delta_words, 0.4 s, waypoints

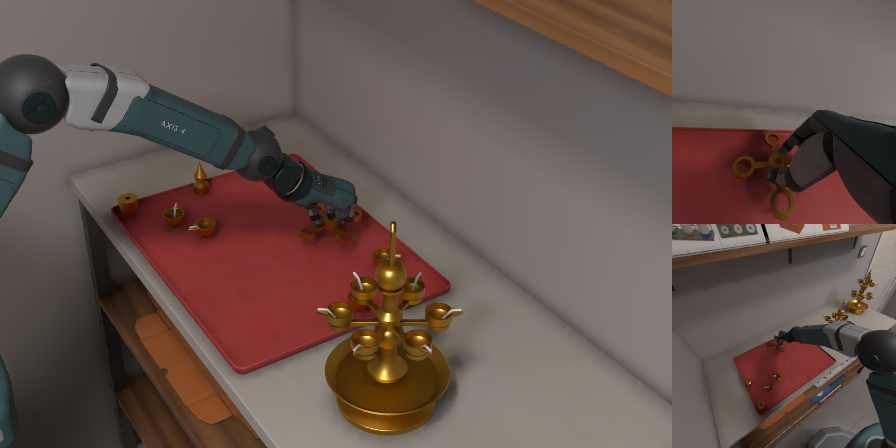R -6 886 1361, -1 90 44, 100 0 2, 11, tips 15 27 124, 16 63 125, 7 44 67. Base. Camera 930, 0 55 83, 100 0 0

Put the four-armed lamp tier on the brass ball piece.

R right 9 up 68 near 62 cw 5 close 11t502516495i502486496m500500496 B500500500
